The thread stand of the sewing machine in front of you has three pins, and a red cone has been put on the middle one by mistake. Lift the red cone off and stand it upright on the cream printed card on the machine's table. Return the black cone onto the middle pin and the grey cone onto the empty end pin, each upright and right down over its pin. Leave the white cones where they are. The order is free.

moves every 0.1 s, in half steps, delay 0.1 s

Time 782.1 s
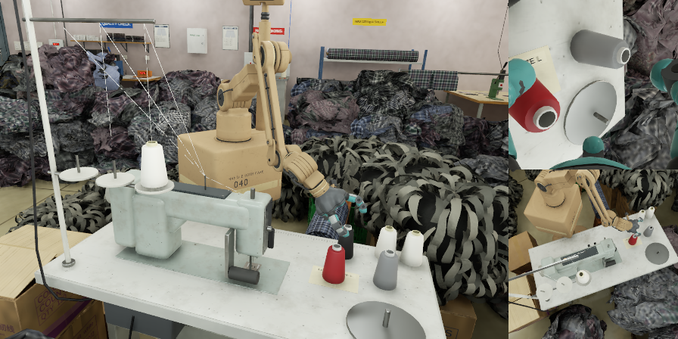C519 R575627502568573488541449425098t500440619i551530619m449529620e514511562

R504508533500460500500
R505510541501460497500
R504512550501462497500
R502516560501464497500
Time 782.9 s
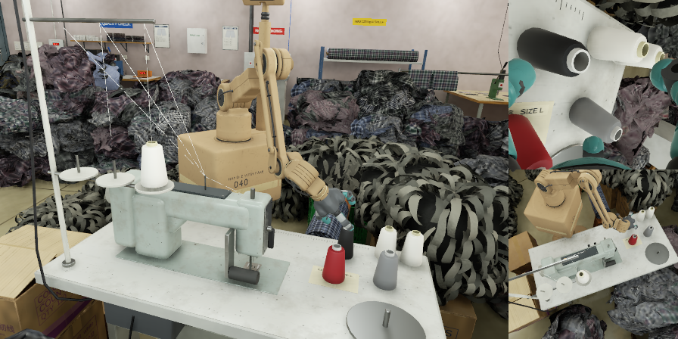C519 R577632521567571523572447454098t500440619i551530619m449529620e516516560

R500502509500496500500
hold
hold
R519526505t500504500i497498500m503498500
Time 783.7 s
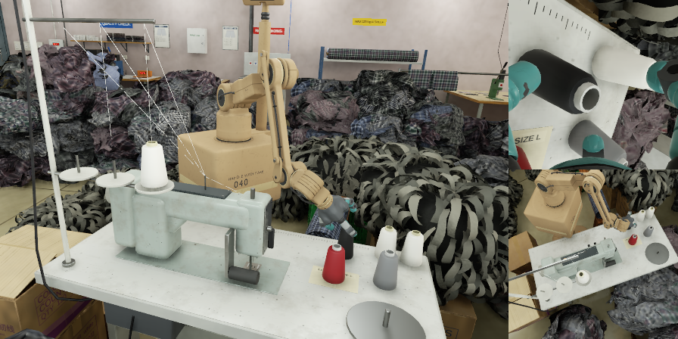C519 R582643526566571526574447457090t500445619i548528619m452528620e522525558

R501556502t500505500m504497500
R500532500t500505500i496497500m504497500
Rt500505500i496498500m504498500
Rt500505500i496498500m504498500
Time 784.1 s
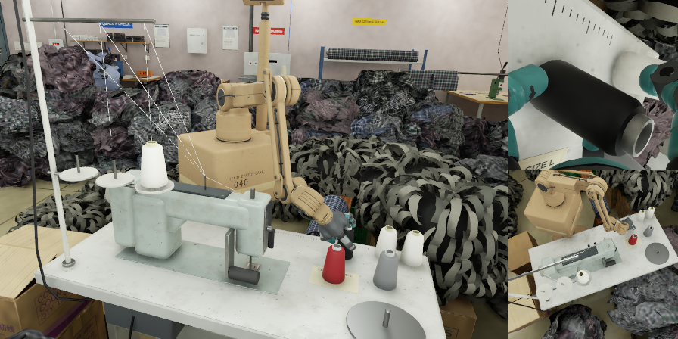C519 R583656527566571526573447457080t500450619i544525619m456525620e524537556

Rt500505500i496498500m504498500
Rt500504500i496498500m504498500
Rt500504500i496498500m504497500
Rt500504500i496498500m504497500
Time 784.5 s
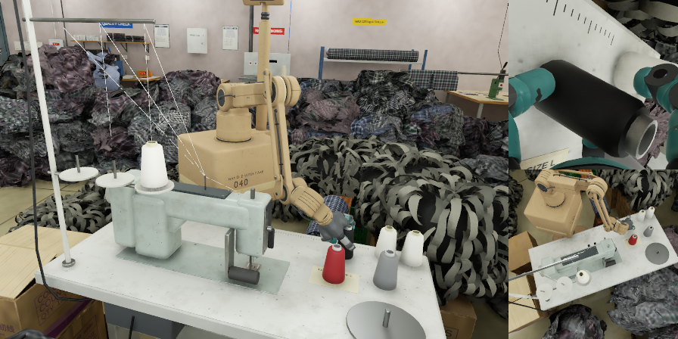C519 R583656527566571526573447457070t500456619i540523619m460523620e524537556

Rt500504500i496498500m504497500
Rt500504500i496498500m504497500
Rt500504500i496498500m504497500
Rt500504500i501500500m504497500
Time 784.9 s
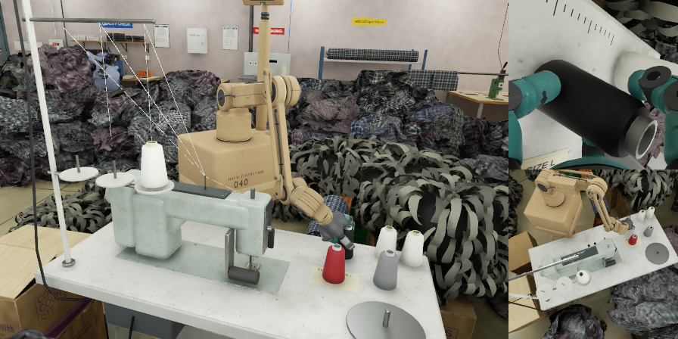C519 R583656527566571526573447457061t500461619i536521619m464521620e524537556

Rt500502500m504497500
Rt500501500i497499499m502499499
Rt500503499i493496498m505497498
Rt500506498i490494497m508496497
Rm508495496
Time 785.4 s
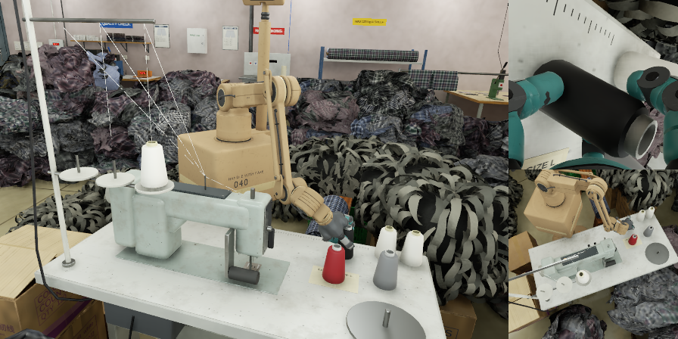C519 R583656527566571526574447457057t500462620i535520619m467519620e524537556

hold
Rt500505498
hold
R500498500
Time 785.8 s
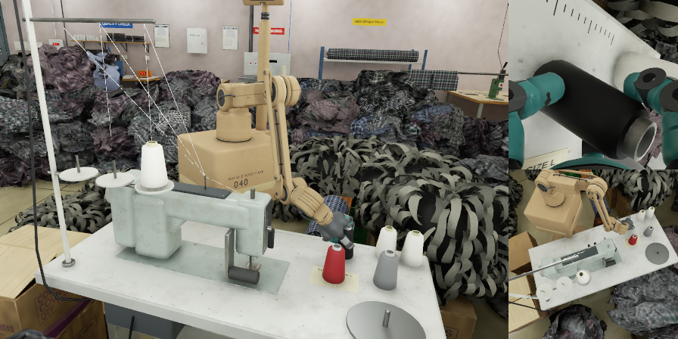C519 R583656527566571526574447457054t500463619i533519619m467519619e524537556

R500488500
R500476500
R498464501
R498456501
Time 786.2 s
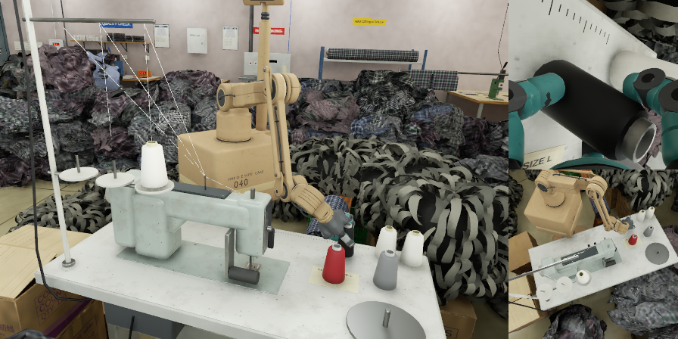C519 R583653527566571526574447457054t500464619i532519619m467519619e523535556

R500452500
R500456500
R500472500
hold
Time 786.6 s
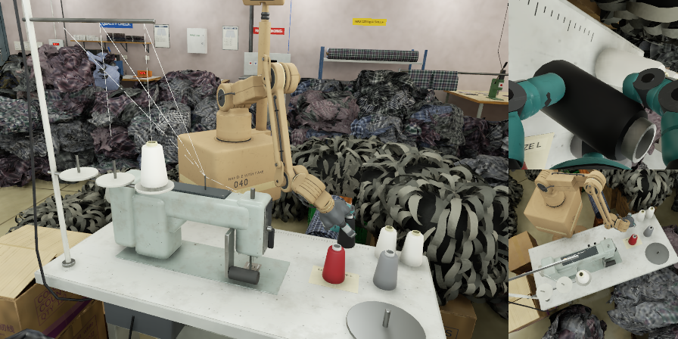C519 R583644527566571526574448457054t500464619i532519619m467519619e522527558

hold
hold
R496470502
R494440502499500503500
R483414505498502505500
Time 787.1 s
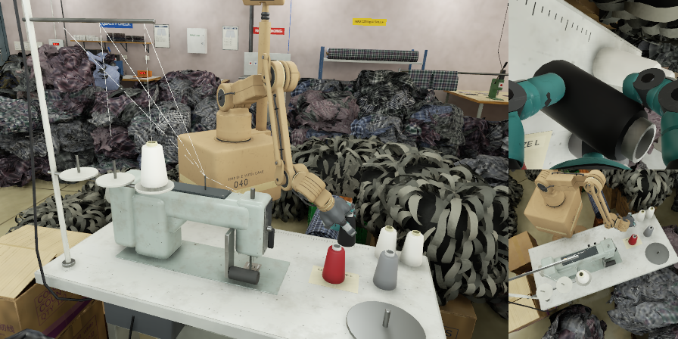C519 R583642526566571526574447457054t500464619i532519619m467519619e522524559

R471404508
R450402511499502503500
R434410513499502503500
R418424518498504501500
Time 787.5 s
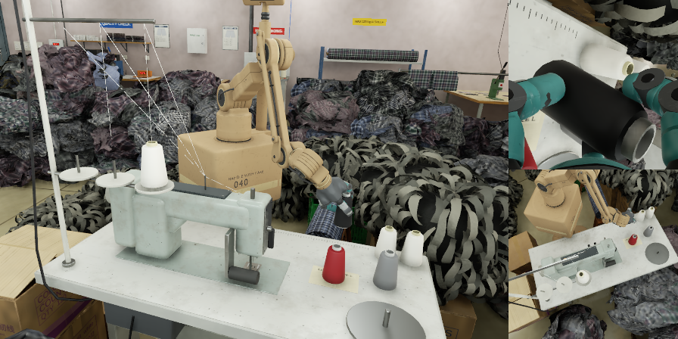C519 R577623528564573524575449457054t500464619i532519619m467519619e516506566

R409436522500504500500
R404442520500504500500
R401444519500504500500
R399448519500506500500
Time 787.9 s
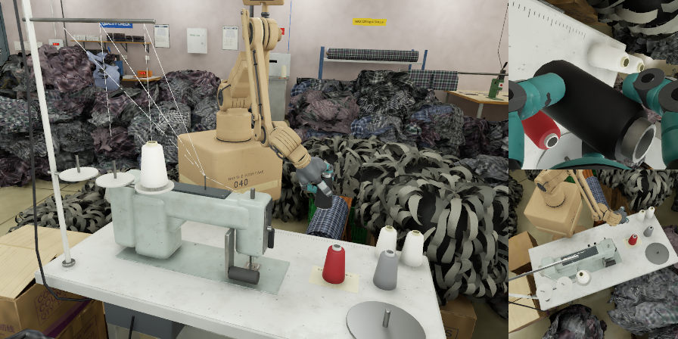C519 R559609532564574522574449455054t500464619i532519619m467519619e504491573

R398450520502508499500
R396452517500508500500
R395452515500510500500
R394454513500512500500i494497498m508494497
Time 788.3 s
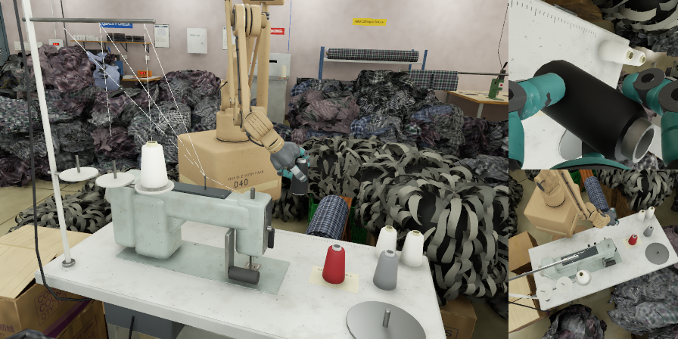C519 R538598535565573519571449451054t500464619i532519619m467519619e491481581

R394456511500512500500
R393460509501514502500
R393462509501516502500i494497498m508494496
R390464508500518500500i494497498m508494496
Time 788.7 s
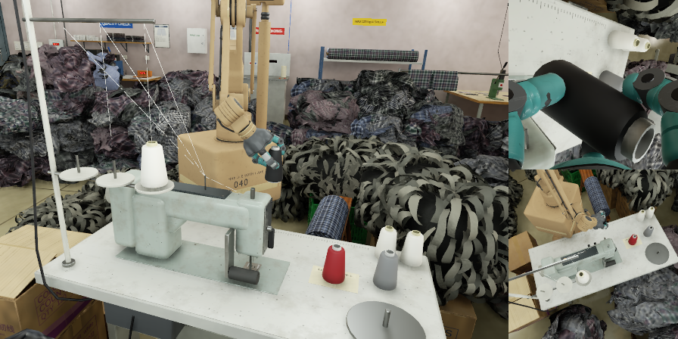C519 R516589538567573513566449445054t500464619i532519619m467519619e480473592

R389466505500520500500i494497498m508494496
R387470501500522500500i494497498m508494496
R389472500501522502500i494497498m508494496
R388474498501524502500i494497498m508494496
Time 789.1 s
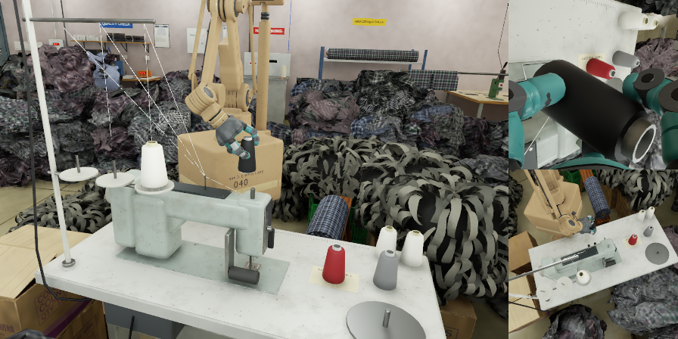C519 R493582539568573503558449436054t500464619i532519619m467519619e473469602

R387476496500526500500i494497498m508494497
R385478495500528500500i494498498m508494497
R386480493500528500500m508494496
R387480490501528502500i494498498m508493496
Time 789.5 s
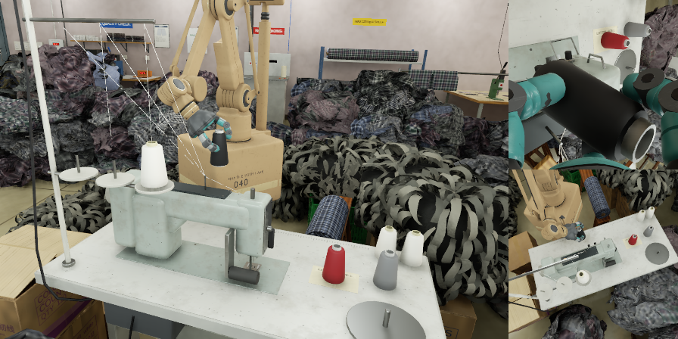C519 R470577538567573491545449427054t500464619i532519619m467519619e467468608

R385478486501528502500i494498498m508493496
R385476482500526500500i494498498m508493496
R388476479500524500500i494498498m508493496
R390476471500522500500i495498498m508493496
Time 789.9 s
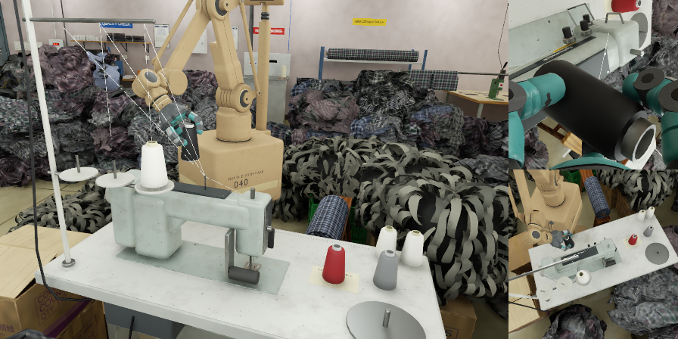C519 R447572536564573478531449419054t500464619i532519619m467519619e461468610

R391474464501520502500i495498498m508493496
R394470456501518502500m508493496
R398468450500514500500i495498499m508493497
R405468441500510500500i495498499m508493496
